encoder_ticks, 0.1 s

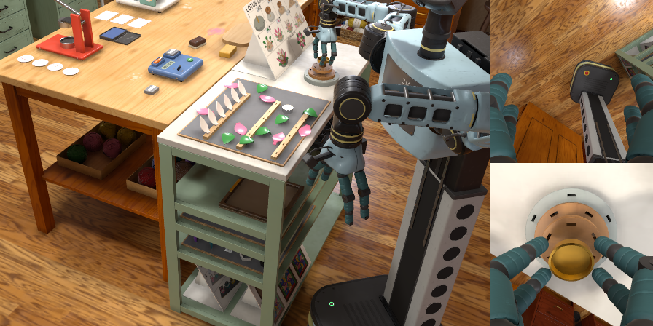R joints 98 138 -99 79 -95 85 -149, 23 -713 945, 0 0 -100, 0 -100 0, 43, tips 18 -30 131, 19 30 131, -19 30 131, -19 -30 131. L joints -15 128 26 99 -53 90 -53, 430 348 1190, 0 0 -100, 24 -97 0, 112, tips 19 66 131, 19 -66 131, -19 -66 131, -19 66 131. Torso joints 737. Base. Camera 855 1163 1918, -22 -78 -59, -97 25 3
3160,3619,917,2947,970,3011,358,43,18,-30,131,19,30,131,-19,30,131,-19,-30,131,1880,3502,2340,3171,1447,3077,1440,112,19,66,131,19,-66,131,-19,-66,131,-19,66,131,737,0,0,2048

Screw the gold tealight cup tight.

3156,3617,916,2945,974,3010,141,44,18,-30,131,19,31,131,-19,31,131,-19,-30,131,1880,3502,2340,3172,1447,3076,1441,112,19,66,131,19,-66,131,-19,-66,131,-19,66,131,737,0,0,2048
